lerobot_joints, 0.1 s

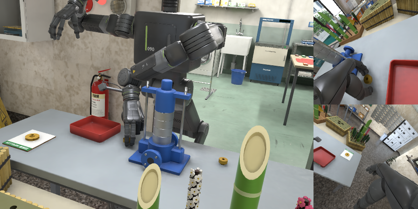R joints 116 96 -72 140 -86 91 -136, 292 -340 323, 0 0 -100, 100 0 0, 96, tips 15 -12 123, 21 106 124, 4 106 125, -13 107 122, -28 104 102. L joints 95 14 -124 108 58 -88 147, 426 93 15, 0 0 -100, -72 -70 0, 40, tips 14 -19 124, 24 -75 126, 7 -74 125, -10 -42 60, -22 -41 53. Torso joints 276. Base. Camera 1181 615 455, -83 -46 -31, -50 86 7
{"right_j1.pos": 115.9, "right_j2.pos": 96.2, "right_j3.pos": -72.2, "right_j4.pos": 140.4, "right_j5.pos": -86.2, "right_j6.pos": 91.2, "right_j7.pos": -135.6, "right_grip.pos": 100, "right_thumb_x.pos": 14.9, "right_thumb_y.pos": -12.0, "right_thumb_z.pos": 123.1, "right_index_x.pos": 21.1, "right_index_y.pos": 105.6, "right_index_z.pos": 124.2, "right_middle_x.pos": 3.9, "right_middle_y.pos": 106.3, "right_middle_z.pos": 125.3, "right_ring_x.pos": -12.5, "right_ring_y.pos": 106.7, "right_ring_z.pos": 121.6, "right_little_x.pos": -28.2, "right_little_y.pos": 104.4, "right_little_z.pos": 102.2, "left_j1.pos": 94.9, "left_j2.pos": 14.1, "left_j3.pos": -123.8, "left_j4.pos": 107.9, "left_j5.pos": 57.9, "left_j6.pos": -88.1, "left_j7.pos": 147.1, "left_grip.pos": 42, "left_thumb_x.pos": 14.3, "left_thumb_y.pos": -19.1, "left_thumb_z.pos": 124.2, "left_index_x.pos": 23.6, "left_index_y.pos": -75.4, "left_index_z.pos": 125.7, "left_middle_x.pos": 6.6, "left_middle_y.pos": -73.9, "left_middle_z.pos": 124.8, "left_ring_x.pos": -10.2, "left_ring_y.pos": -41.6, "left_ring_z.pos": 59.6, "left_little_x.pos": -22.1, "left_little_y.pos": -41.1, "left_little_z.pos": 53.4, "t1.pos": 276.3, "forward.pos": 0.0, "left.pos": 0.0, "turn_left.pos": 0.0}

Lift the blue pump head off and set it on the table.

{"right_j1.pos": 115.9, "right_j2.pos": 96.2, "right_j3.pos": -72.2, "right_j4.pos": 140.4, "right_j5.pos": -86.2, "right_j6.pos": 91.2, "right_j7.pos": -135.6, "right_grip.pos": 100, "right_thumb_x.pos": 14.9, "right_thumb_y.pos": -12.0, "right_thumb_z.pos": 123.1, "right_index_x.pos": 21.1, "right_index_y.pos": 105.6, "right_index_z.pos": 124.2, "right_middle_x.pos": 3.9, "right_middle_y.pos": 106.3, "right_middle_z.pos": 125.3, "right_ring_x.pos": -12.6, "right_ring_y.pos": 106.7, "right_ring_z.pos": 121.6, "right_little_x.pos": -28.2, "right_little_y.pos": 104.3, "right_little_z.pos": 102.2, "left_j1.pos": 94.9, "left_j2.pos": 14.1, "left_j3.pos": -123.8, "left_j4.pos": 107.8, "left_j5.pos": 57.9, "left_j6.pos": -88.1, "left_j7.pos": 147.1, "left_grip.pos": 48, "left_thumb_x.pos": 15.4, "left_thumb_y.pos": -16.6, "left_thumb_z.pos": 124.2, "left_index_x.pos": 23.5, "left_index_y.pos": -77.9, "left_index_z.pos": 125.7, "left_middle_x.pos": 6.6, "left_middle_y.pos": -76.9, "left_middle_z.pos": 124.8, "left_ring_x.pos": -10.2, "left_ring_y.pos": -40.4, "left_ring_z.pos": 64.5, "left_little_x.pos": -21.5, "left_little_y.pos": -40.1, "left_little_z.pos": 57.1, "t1.pos": 276.3, "forward.pos": 0.1, "left.pos": 0.0, "turn_left.pos": 0.0}
